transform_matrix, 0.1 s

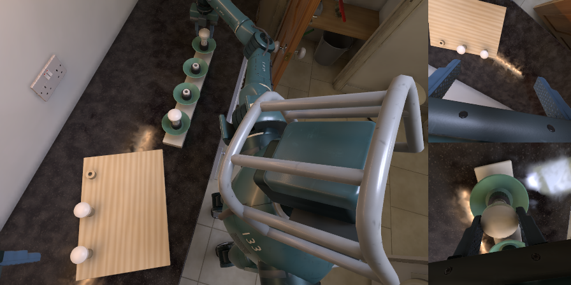R 112 -776 139, -2 -1 -100, -94 33 2, 49. L 447 102 546, 0 0 -100, 0 100 0, 110. Base. Camera 227 49 903, -11 -38 -92, -99 12 7
right matrix: -0.329 -0.944 -0.023 0.112 -0.944 0.329 -0.008 -0.776 0.015 0.019 -1.000 0.139; gripper: 0.049
left matrix: -1.000 -0.001 0.001 0.447 -0.001 1.000 -0.001 0.102 -0.001 -0.001 -1.000 0.546; gripper: 0.110
base: 0.000 0.000 0.000

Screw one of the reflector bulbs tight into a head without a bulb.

right matrix: -0.733 -0.680 -0.019 0.113 -0.680 0.733 -0.016 -0.777 0.025 0.001 -1.000 0.138; gripper: 0.046
